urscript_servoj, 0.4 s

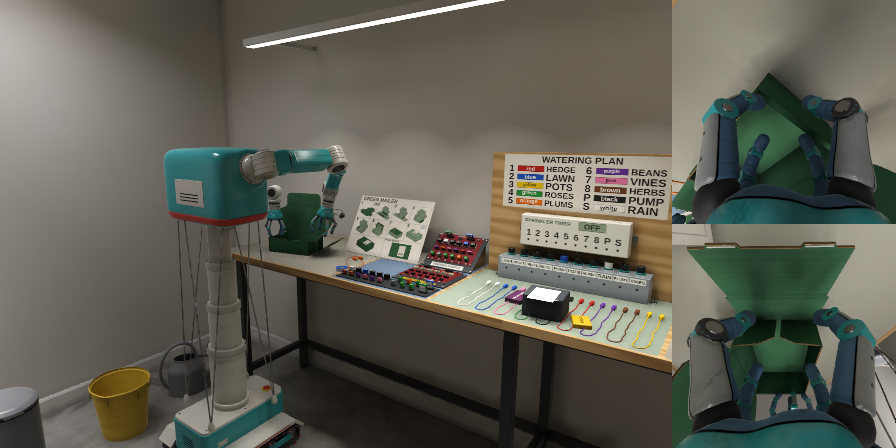R joints 87 39 -108 79 116 -49 -103, 501 -146 967, -5 23 -97, -84 52 16, 81, tips 0 -47 123, 48 0 124, 0 47 123, -46 0 123. L joints 48 25 -54 92 -126 97 162, 423 108 934, -2 -1 -100, -16 99 -1, 56, tips 0 35 123, 35 0 122, 0 -34 123, -35 0 123. Torso joints 588. Base. Camera -1204 -1672 1454, 75 63 -20, 64 -77 -2
servoj([1.5204, 0.6816, -1.8839, 1.3762, 2.0186, -0.8472, -1.8008]) # right
rq_move(91) # right
set_thumb([0.000, -0.047, 0.123]) # right
set_index([0.048, 0.000, 0.124]) # right
set_middle([0.000, 0.047, 0.123]) # right
set_ring([-0.046, 0.000, 0.123]) # right
servoj([0.8315, 0.4340, -0.9437, 1.6073, -2.1913, 1.7007, 2.8343]) # left
rq_move(142) # left
set_thumb([0.000, 0.035, 0.123]) # left
set_index([0.035, 0.000, 0.122]) # left
set_middle([0.000, -0.034, 0.123]) # left
set_ring([-0.035, 0.000, 0.123]) # left
set_torso([0.588])
set_base([0.000, 0.000, 0.0000])

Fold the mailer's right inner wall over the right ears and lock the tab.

servoj([1.3452, 0.8305, -1.7724, 1.1843, 2.1359, -0.9459, -2.2119]) # right
rq_move(92) # right
set_index([0.047, 0.000, 0.124]) # right
set_ring([-0.047, 0.000, 0.123]) # right
servoj([0.8140, 0.4323, -0.9640, 1.6078, -2.2239, 1.6730, 2.8430]) # left
rq_move(143) # left
set_index([0.051, 0.000, 0.126]) # left
set_ring([-0.034, 0.000, 0.123]) # left
set_torso([0.587])
set_base([0.000, 0.000, 0.0001])
